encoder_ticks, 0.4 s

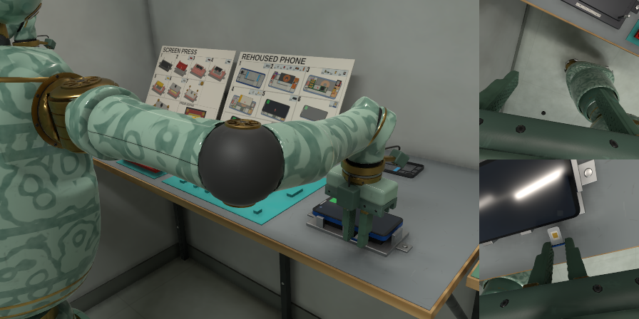R joints 105 103 -102 100 121 -98 41, 336 -583 38, 1 5 -100, -24 -97 -5, 18. L joints 104 83 -66 127 164 -144 104, 354 374 212, 0 0 -100, 0 -100 0, 110. Torso joints 259. Base. Camera -289 -800 463, 74 55 -38, 57 -82 -7
3244,3214,889,3184,3421,929,2516,18,3226,2995,1300,3490,3917,407,3232,110,259,0,0,2048

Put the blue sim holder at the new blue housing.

3242,3201,891,3165,3433,929,2511,9,3227,2995,1301,3491,3918,407,3232,110,259,0,0,2048
